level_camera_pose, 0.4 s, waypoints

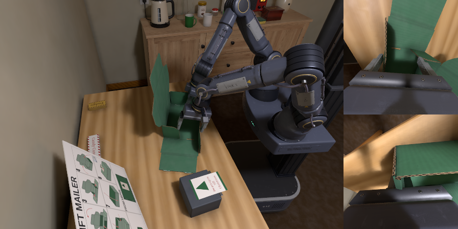R 79 737 887, -30 95 2, -11 -2 -99, 14. L 77 684 646, -22 98 3, -98 -22 -2, 96. Base. Camera 758, -1 68 73, 100 1 0
R520684472470595502489498401014 L519671412478598503402478498096 B500500500

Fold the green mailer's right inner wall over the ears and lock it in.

R519686472466594504488500401014 L519673411479598503402479498096
